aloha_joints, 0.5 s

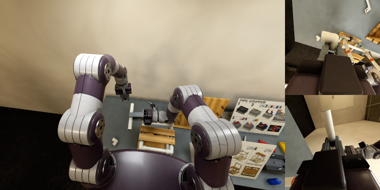R joints -16 34 54 86 -80 -89 -85, 339 119 377, -10 100 -1, 0 0 100, 20. L joints 0 26 23 90 2 43 10, 473 186 360, -3 -3 -100, 21 -98 2, 27. Torso joints 880. Base. Camera 19 11 990, 62 8 -78, 13 -99 0
[0.006, 0.452, 0.398, 1.570, 0.036, 0.746, 0.177, 0.28, -0.279, 0.595, 0.940, 1.508, -1.389, -1.548, -1.480, 0.21, 0.880, 0.000, 0.000, 0.000]

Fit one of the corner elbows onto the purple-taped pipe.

[-0.124, 0.297, 0.448, 1.719, 0.086, 0.614, 0.136, 0.18, -0.279, 0.598, 0.938, 1.505, -1.389, -1.547, -1.477, 0.00, 0.880, 0.000, 0.000, 0.000]
